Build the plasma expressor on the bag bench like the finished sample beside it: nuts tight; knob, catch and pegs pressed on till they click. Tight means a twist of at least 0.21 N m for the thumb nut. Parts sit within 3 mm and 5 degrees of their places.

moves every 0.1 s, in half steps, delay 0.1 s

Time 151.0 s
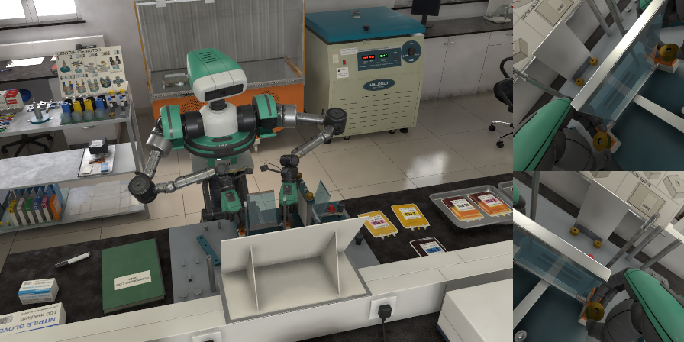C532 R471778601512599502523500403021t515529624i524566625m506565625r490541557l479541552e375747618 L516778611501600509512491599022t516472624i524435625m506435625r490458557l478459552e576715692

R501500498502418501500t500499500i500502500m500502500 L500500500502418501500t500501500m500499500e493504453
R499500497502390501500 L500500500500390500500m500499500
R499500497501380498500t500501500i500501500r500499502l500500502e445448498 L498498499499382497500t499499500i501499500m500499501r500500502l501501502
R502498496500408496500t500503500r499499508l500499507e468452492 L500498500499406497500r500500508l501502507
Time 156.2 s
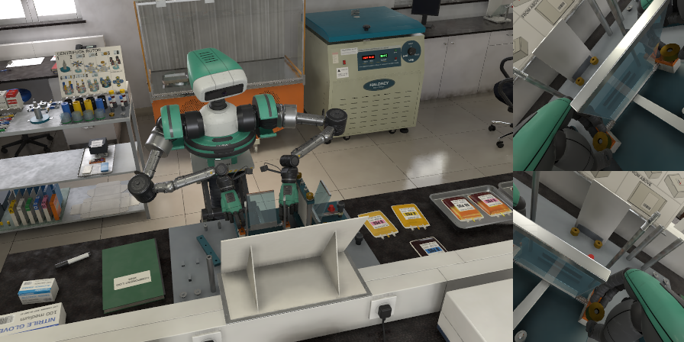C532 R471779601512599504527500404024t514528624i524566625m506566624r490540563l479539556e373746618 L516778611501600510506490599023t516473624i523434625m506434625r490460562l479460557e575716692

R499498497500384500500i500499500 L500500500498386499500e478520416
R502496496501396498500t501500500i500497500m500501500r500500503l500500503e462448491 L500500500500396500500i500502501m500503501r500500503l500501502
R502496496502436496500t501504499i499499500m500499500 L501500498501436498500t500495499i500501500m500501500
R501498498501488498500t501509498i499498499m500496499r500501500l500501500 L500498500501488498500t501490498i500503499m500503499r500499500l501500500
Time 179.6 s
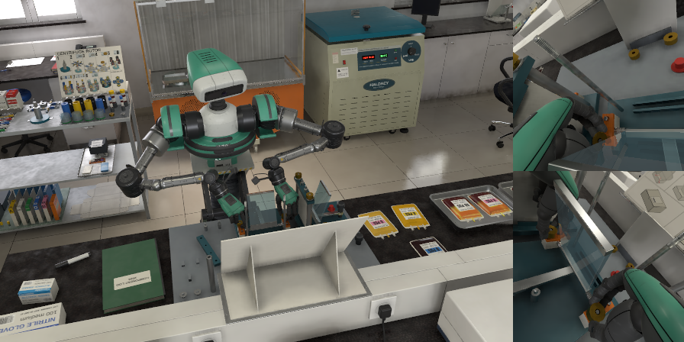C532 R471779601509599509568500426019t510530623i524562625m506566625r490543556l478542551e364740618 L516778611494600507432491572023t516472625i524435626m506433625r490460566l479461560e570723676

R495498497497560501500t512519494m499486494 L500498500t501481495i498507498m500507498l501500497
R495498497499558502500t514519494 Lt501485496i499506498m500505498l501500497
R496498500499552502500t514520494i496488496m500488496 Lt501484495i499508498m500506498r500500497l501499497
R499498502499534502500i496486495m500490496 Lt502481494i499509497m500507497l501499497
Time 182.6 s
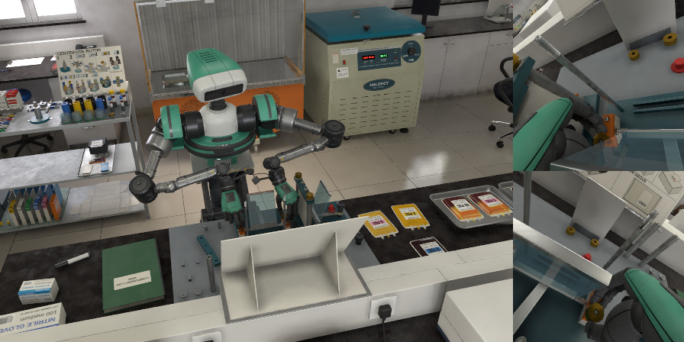C532 R471779600513599502518500402023t515527624i524565626m506565626r490541566l478540559e376746617 L516778610495600507434491575023t515474625i524436626m507436626r490459566l479461559e571723677

Rt501510498i499496499m500495498r500500499 L499500502500580500500t501482495i499505498m500505497r500500497l500499498
Rt502521494i498492497m499491496r500500497l500500497 L497498501500574500500t502473492i498509497m499508496l500500497
Rt502522493i498490497m500489496l501500497 L498498499500564500500t501473491i498513496m499510496r500500497l501500497
Rt502521493i498489496m500488495r500500497 L496498498499558502500t499475491i498514495r500500497l501499497
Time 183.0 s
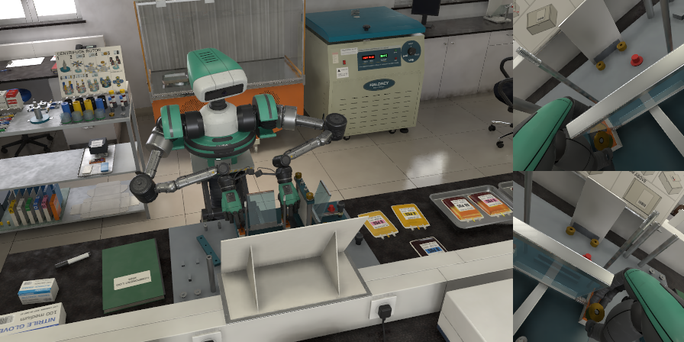C532 R471779601512599502517500402021t515529624i524564625m506565625r490541564l478540558e376746617 L517778611499600509479491597020t518471624i524435626m506438625r490460564l479461557e574719687

Rt501517495i499491497m500490496r500500497l501501498 L496498498499554502500i498515495r500500497l501499498
Rl500500498 L496498498499550502500t496476491r500500497l500500498
Rm499490497r500500497l500500498 L498498499500534500500t494476491r500500497l500500498
Rr500500497l500500498
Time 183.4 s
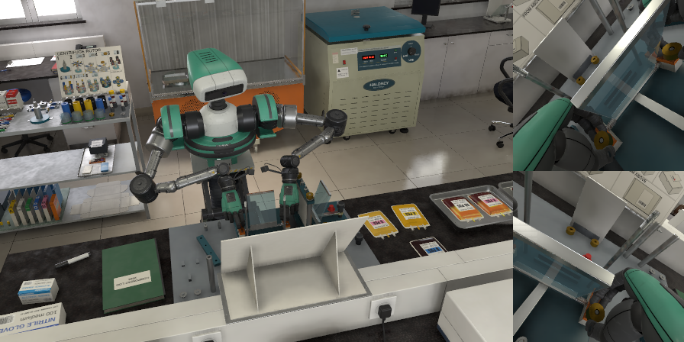C532 R471779601512599502517500402020t515529624i524563625m506565625r491540561l479540555e376746617 L517778611501600509514491599017t523470624i523435625m505440624r490460560l479460554e575717693

L496498500t490476491m501506497r500499497l500499498
Rr499501497l500501498
Lt488476491
Rt501509498i499496499m500495498r500500499 Lt494488497i499507498m500503499
Rt501500500i500500501m500499500r501499501l500499501 Lt501500500i500501500m499500500r500501501l500500501
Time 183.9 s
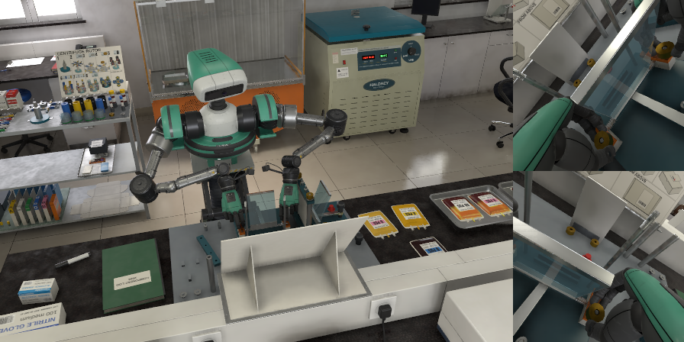C532 R471779601512599502517500402021t515528624i524564625m506565625r490541557l478541552e376746617 L516778611502600509517491598018t522471624i523435625m505440624r491459557l479459552e575717694

Rt500499500i500501500m500501500 Lt500501500i500499500m500499500
Rt500499500i500501500m500502500r500500501 Lt500501500i500498500m500498500
Rt500498500i500502500m500502500 Lt499501500i500498500m500498500
Rt500498500i500503500m500503500 Lt500502500i500497500m500498500
Rt500495500i500505500m500505500r500500502l501500502 L499498502t496506500i500495500m501492500r500500502l501501502
R500498500t500497500r500498503l500500503 Lt494505500i500497500m501490500l501502503
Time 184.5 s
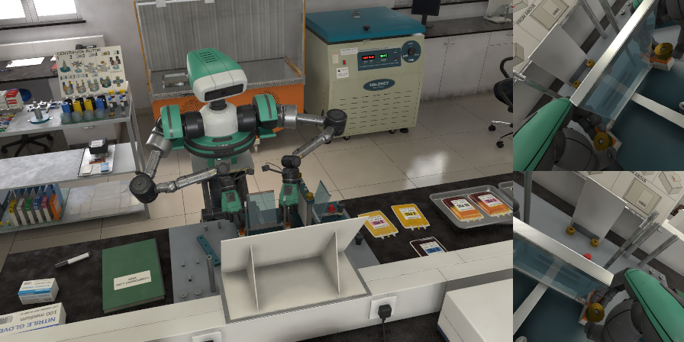C532 R471779601512599502517500402027t515525624i524567626m506567626r491540558l478540553e376746617 L516778611502600509517491598024t523473625i523432625m504437625r491460558l478459553e575717693

Ri500503500r500500505 Lt494503500m502492501r499499504l501502503
Lt496501500m501497501r499500504l500501503
Rr500501503l500500502 Lr500500504
Lt498500500m500501500r500500502l500500502
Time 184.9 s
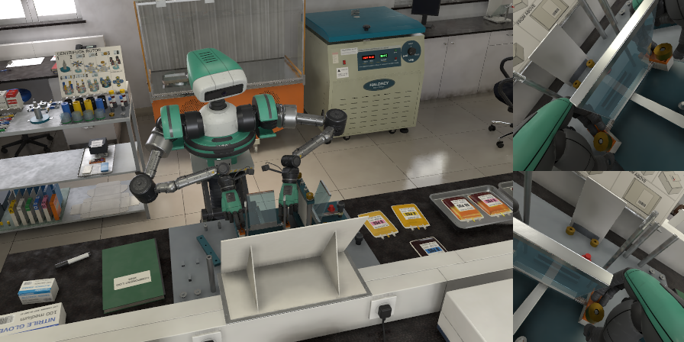C532 R471779601512599502517500402034t515523624i524571626m506571626r491540563l478540556e376746617 L516778611502600509517491598034t517478625i523429625m506428625r490460562l479462556e575717693

Rr499500502 Li501499500r500500502
Rl501499502 L500500500r500500502l500500501
Rl501500502 Ll500499501
Rr500500501
Rl500500501
R500488500 L500488500l500500501
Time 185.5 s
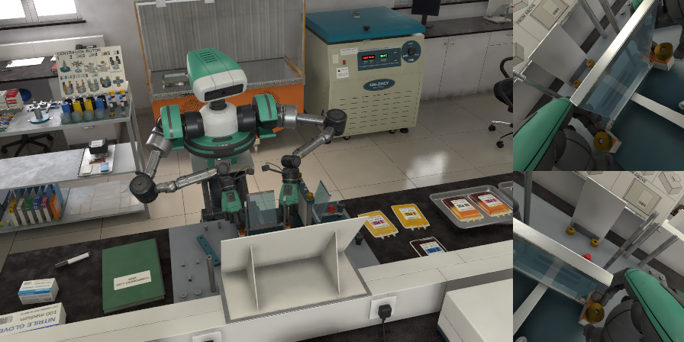C532 R471779601512599502517500402034t515522624i524571626m506572626r490540566l479540559e376746617 L516778611502600509517491598035t515478625i524428625m506428625r490460566l479461559e575717693

R500464500e506484489 L500466500
R492450489499492502500t500503499i500498499m500498499e492472485 L499444502500502500500
R477454470499474506500t501510498i499495499m500495498r500500498l501500499 L497428505499506502500e503474511
R470468449496456512500t500504500i500498500m500498500r500500499l501500500 L502414510497514501500
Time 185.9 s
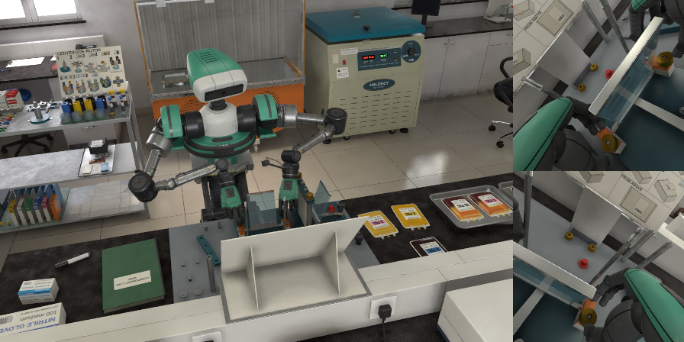C532 R470772599511599502521500402031t515524624i524570625m506570625r490540566l478539560e376744615 L516771611502600509518491598035t515478625i524428625m506428625r490460566l478461560e576716694

R476480429494440515500t500510498i499495499m500495499r500500498l500500498 L507394513497520501500
R490494423492430516500t499496501i500502501m500501501r500500501l500500501 L518384514497528501500
R508502423490426515500l500500501 L532376508497534501500
R525508430486426513500 L550382503496540503500
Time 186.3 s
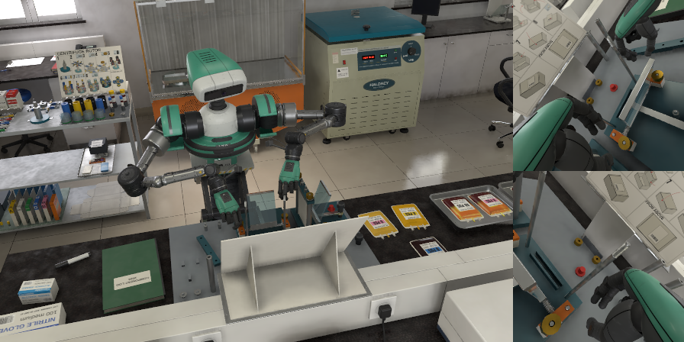C532 R466769586500600500559500419023t515529623i523567625m506567625r490540565l479539559e368736615 L518750613502600506533493594035t515478625i524428625m506428625r490460566l478461560e576710699

R539514437483426511500i500501500 L566396503496542503500
R549518449481424510500 L583414505495542504500
R558522458480424508500 L599428509495540504500
R562526467481426506500 L604442511498536504500
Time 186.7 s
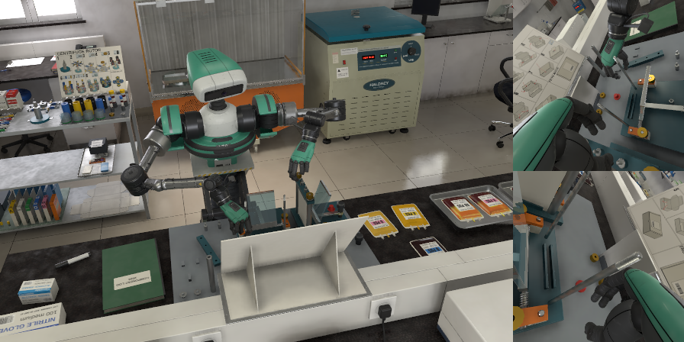C532 R474771573495599488591500459029t515525624i523569626m506569625r490540566l479539560e372733612 L532730614501600502558497581035t515478625i524428625m506428625r490460566l478461560e576708704

R567532474480426503500 L596454510498530504500
R564538481481432501500e557504489 L578466507499522502500
R555542486483442498500 L556476504500514500500
R539542491488458498500 L534486504
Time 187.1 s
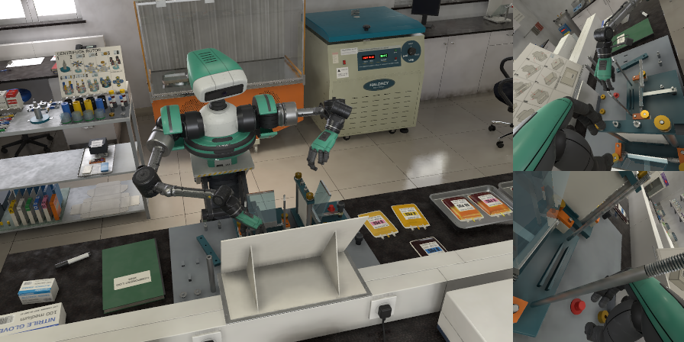C532 R486778567501597474600500505029t515525624i523569626m506569625r490540566l479539560e384733609 L549722616499600501572500569035t515478625i524428625m506428625r490460566l478461560e576707705

R522542498492476498500 L514492503500502500500
R509532500496488498500
R502516501
hold
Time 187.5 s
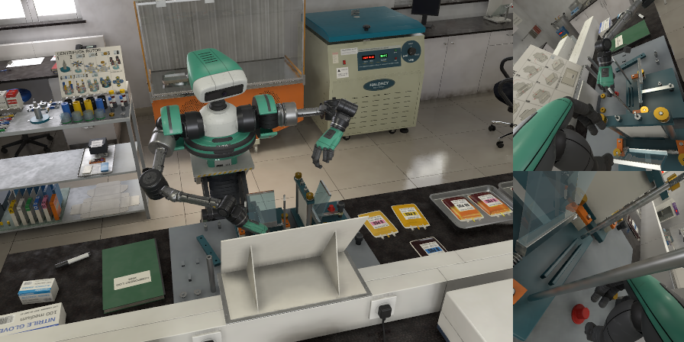C532 R491785566507595470598499522029t515525624i523569626m506569625r490540566l479539560e389737609 L553720616499600500574500568035t515478625i524428625m506428625r490460566l478461560e576707704

hold
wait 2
R500514500
R500528500499500502500
R499534502
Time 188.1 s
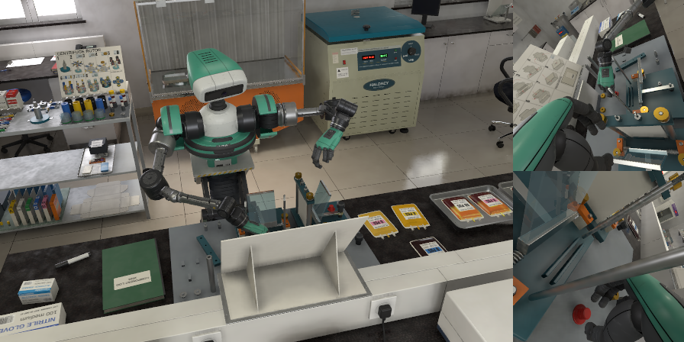C532 R491787566507595470598499522029t515525624i523569626m506569625r490540566l479539560e390737610 L552720616499600501574500568035t515478625i524428625m506428625r490460566l478461560e576707704

R500526500t500503500i500497500m500497500
R500516500t500505500i500494500m500495500
hold
R499500502t500504500i500494500m500495500
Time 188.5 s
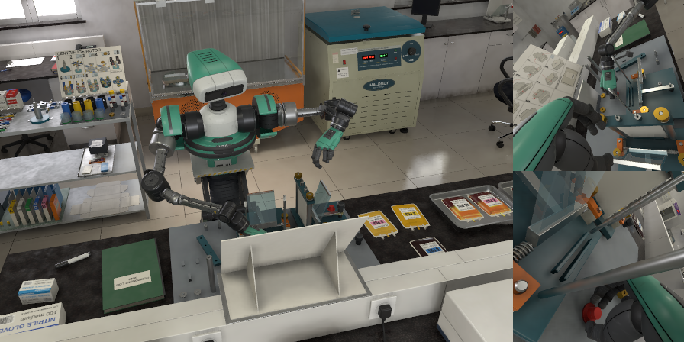C532 R491792566507595470598500522022t515528624i523566626m506565625r490540566l479539560e391739610 L552720616499600501574500568035t515478625i524428625m506428625r490460566l478461560e576707704

Rt500504500i500494500m500495500
Ri500494500m500495500
Rt500499500i500499499m500495500
R498502499m500495500
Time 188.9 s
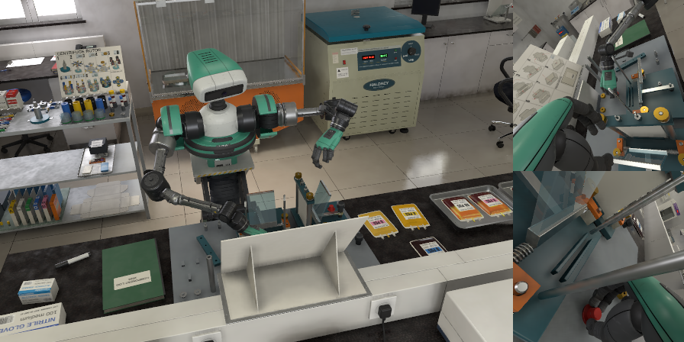C532 R491791566507595470598500522015t514531625i524561626m506560625r490540566l479539560e390739611 L552720616499600501574500568035t515478625i524428625m506428625r490460566l478461560e576707704

Rm500495500
Rt501507498i500496499m500498498
R500500500t502519495i499491498m500495497r500500497l500500498
Rt503528490i498487496m500491494l501500497
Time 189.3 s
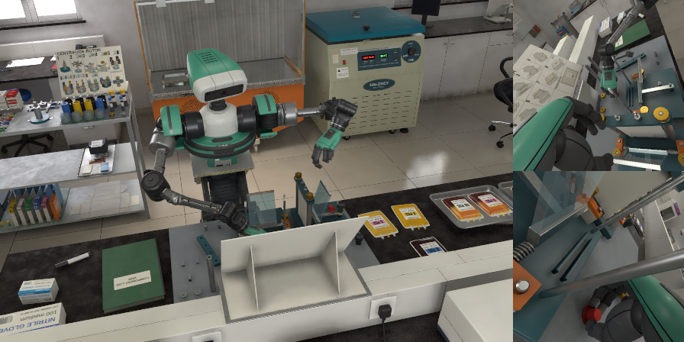C532 R491792566507595470598500522014t515530624i524560625m506557625r490540566l479539560e390739611 L552720616499600501574500568035t515478625i524428625m506428625r490460566l478461560e576707704

R500498500t503528489i498486495m499488494r500500497
R502486501t503527489m499487493r500500497l501501497
R504466502r500500497
R510440507t502519493i497489496m500490495r500500497l500500498
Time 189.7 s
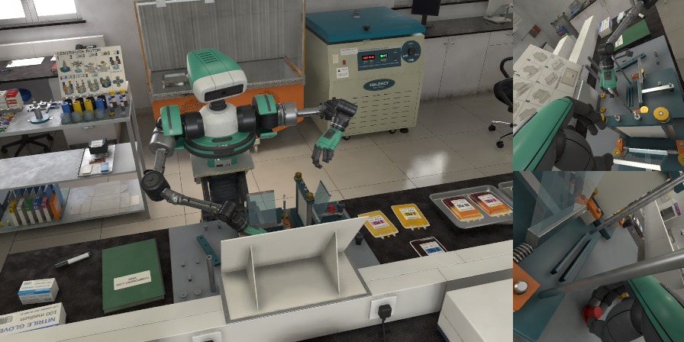C532 R491790566506595470598500522010t515533624i525559625m505557625r490540562l479540556e390739610 L552720616499600501574500568035t515478625i524428625m506428625r490460566l478461560e576707704

R513422514500498500500t502518494m500491496r500500497l500500498
R522404527500494500500l500500498e505458487
R525396542500492500500i498492497r500501497l500501498e507454486
R526394563500492500500e505454487 L500500500
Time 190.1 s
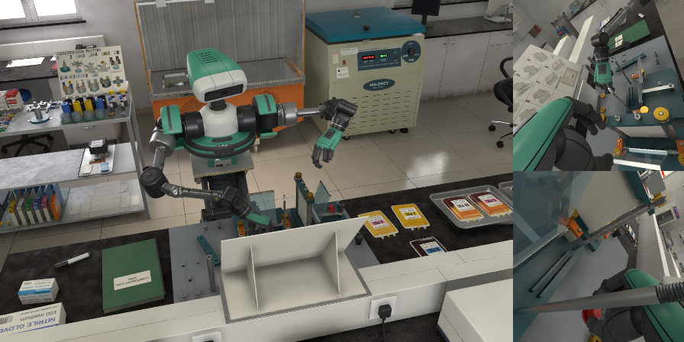C532 R494774570507595470597500524009t515533624i524558625m506557625r490540559l479540553e391734608 L552720616499600501574500568035t515478625i524428625m506428625r490460566l478461560e576707704

R519400580500492500500
R508406592500490500500r500501499l500501498
R498414600500490500500t502521492i498490496m500489495
R484422604502490501500t502524491i498489496m499488494r500501499
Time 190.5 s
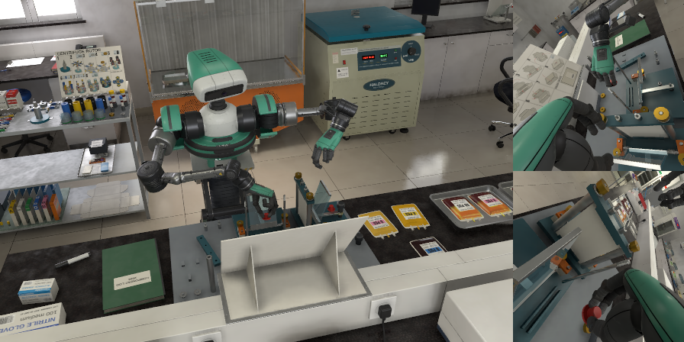C532 R497754586509595470595500530009t515533624i524558625m506557625r490541557l478541552e391726606 L553720616499600501574500568035t515478625i524428625m506428625r490460566l478461560e576707704

R474428606502490501500t503526489i497488495m499487493r499501499
R466442604502488501500r499501499e471476499
R464464599502490501500r500502499e473482500
R467496589502490501500e476498503
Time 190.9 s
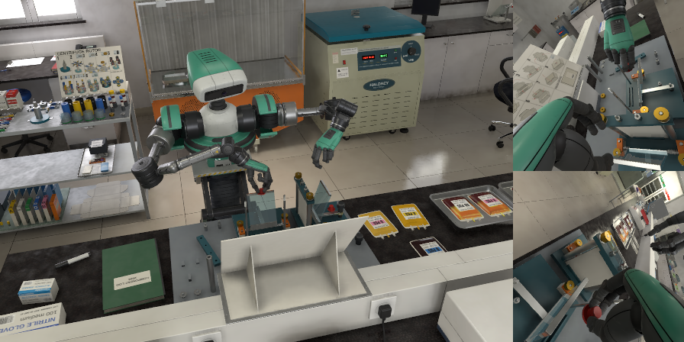C532 R492742607511595471593500537009t515533624i523558625m506557625r490542556l478542551e386721606 L552720616499600501574500568035t515478625i524428625m506428625r490460566l478461560e576707704

R472528576502490501500e474518507
R476564555502492501500e469534511
R479592536502492501500t501518493i499491497m500491496e468546515
R484606519502494501500t500518494e468552517
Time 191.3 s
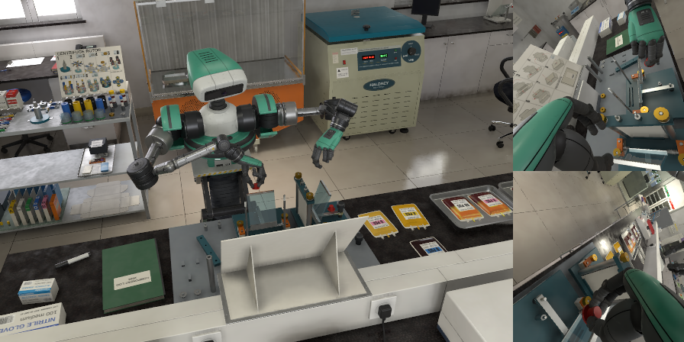C532 R487749621513595472591500542009t515534624i523558625m506557625r490544556l478542551e381723607 L552720616499600501574500568035t515478625i524428625m506428625r490460566l478461560e576707704

R488604505500494500500e472550519
R495590493500496500500t500518494m500491496e480540517
R498572486
R499552488500498500500t501520493
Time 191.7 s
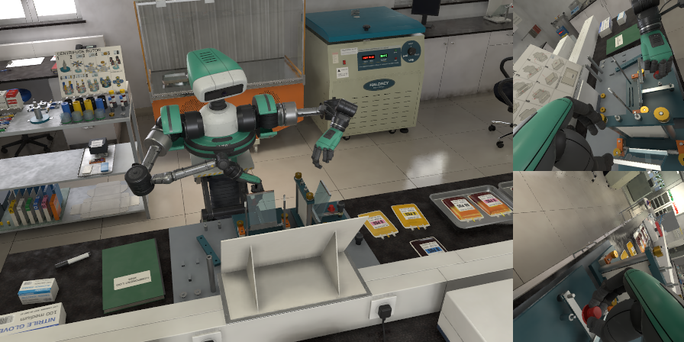C532 R485768621514595473589500545009t515533624i524557625m506557625r490544556l478542551e376732610 L552720616499600501574500568035t515478625i524428625m506428625r490460566l478461560e576707704

R500538496t501518494
R500520500
R500506500
hold
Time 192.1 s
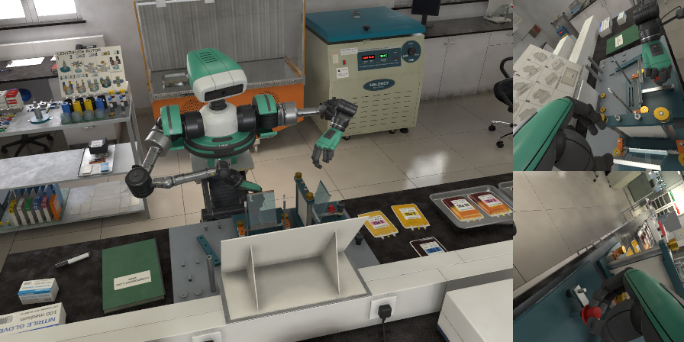C532 R485775620514595473589500546009t515533624i524557625m506557625r490544556l478542551e375736612 L552720616499600501574500568035t515478625i524428625m506428625r490460566l478461560e576707704

hold
hold
hold
R501500498
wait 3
R500502500507500495500
